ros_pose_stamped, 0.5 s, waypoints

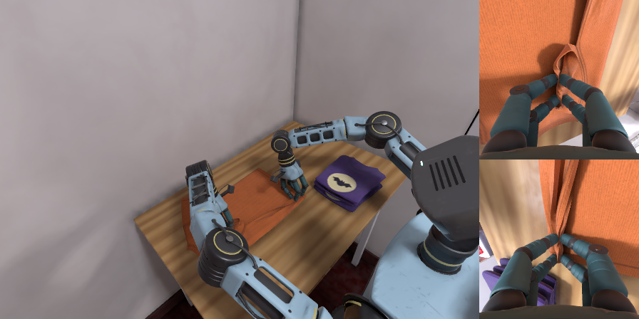R 477 -108 25, -37 -2 -93, 93 5 -37, 0, tips 19 -8 132, 19 9 131, -19 8 131, -19 -8 132. L 535 187 27, -37 -2 -93, -93 -5 37, 0, tips 19 6 132, 19 -9 131, -19 -5 132, -19 11 132. Base. Camera 66 417 737, 64 -44 -63, -62 -78 -9
right_pose: {position: {x: 0.4768, y: -0.1079, z: 0.0245}, orientation: {x: -0.675, y: -0.713, z: 0.136, w: 0.131}}
right_gripper: {position: 0.0003}
right_thumb: {thumb_x: 0.0188, thumb_y: -0.0075, thumb_z: 0.1320}
right_index: {index_x: 0.0186, index_y: 0.0090, index_z: 0.1312}
right_middle: {middle_x: -0.0186, middle_y: 0.0084, middle_z: 0.1311}
right_ring: {ring_x: -0.0186, ring_y: -0.0078, ring_z: 0.1324}
left_pose: {position: {x: 0.5349, y: 0.1867, z: 0.0267}, orientation: {x: 0.711, y: -0.677, z: -0.131, w: 0.136}}
left_gripper: {position: 0.0000}
left_thumb: {thumb_x: 0.0187, thumb_y: 0.0057, thumb_z: 0.1317}
left_index: {index_x: 0.0186, index_y: -0.0093, index_z: 0.1312}
left_middle: {middle_x: -0.0186, middle_y: -0.0054, middle_z: 0.1316}
left_ring: {ring_x: -0.0186, ring_y: 0.0106, ring_z: 0.1316}
base: {forward: 0.0000, left: 0.0000, turn_left: 0.000}

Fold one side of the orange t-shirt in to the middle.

right_pose: {position: {x: 0.4859, y: -0.1078, z: 0.0252}, orientation: {x: -0.680, y: -0.719, z: 0.102, w: 0.099}}
right_gripper: {position: 0.0422}
right_thumb: {thumb_x: 0.0188, thumb_y: -0.0301, thumb_z: 0.1309}
right_index: {index_x: 0.0186, index_y: 0.0308, index_z: 0.1311}
right_middle: {middle_x: -0.0186, middle_y: 0.0308, middle_z: 0.1313}
right_ring: {ring_x: -0.0186, ring_y: -0.0307, ring_z: 0.1312}
left_pose: {position: {x: 0.5438, y: 0.1875, z: 0.0272}, orientation: {x: 0.717, y: -0.683, z: -0.098, w: 0.102}}
left_gripper: {position: 0.0416}
left_thumb: {thumb_x: 0.0187, thumb_y: 0.0301, thumb_z: 0.1305}
left_index: {index_x: 0.0186, index_y: -0.0296, index_z: 0.1310}
left_middle: {middle_x: -0.0186, middle_y: -0.0307, middle_z: 0.1306}
left_ring: {ring_x: -0.0186, ring_y: 0.0299, ring_z: 0.1306}
